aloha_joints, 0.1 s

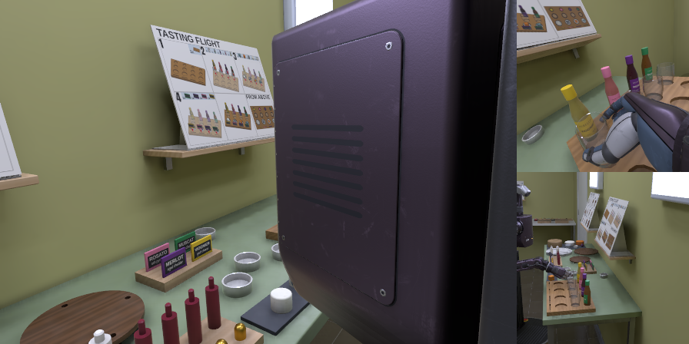R joints 7 53 -6 107 50 -37 75, 542 -280 934, 48 70 -53, 83 -56 0, 33, tips 14 5 104, 13 61 105, 5 38 52, -9 36 47, -18 35 43. Torso joints 655. Base. Camera -114 217 1178, 87 -47 -18, -48 -87 -4
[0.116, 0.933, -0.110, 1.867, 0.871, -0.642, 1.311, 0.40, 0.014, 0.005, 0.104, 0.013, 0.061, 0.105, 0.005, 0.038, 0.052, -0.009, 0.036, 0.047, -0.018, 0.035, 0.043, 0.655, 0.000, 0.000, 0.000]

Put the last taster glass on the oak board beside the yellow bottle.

[0.111, 0.935, -0.109, 1.859, 0.878, -0.625, 1.301, 0.22, 0.015, 0.027, 0.102, 0.016, 0.040, 0.099, 0.005, 0.038, 0.053, -0.009, 0.036, 0.047, -0.018, 0.035, 0.043, 0.655, 0.000, 0.000, 0.000]
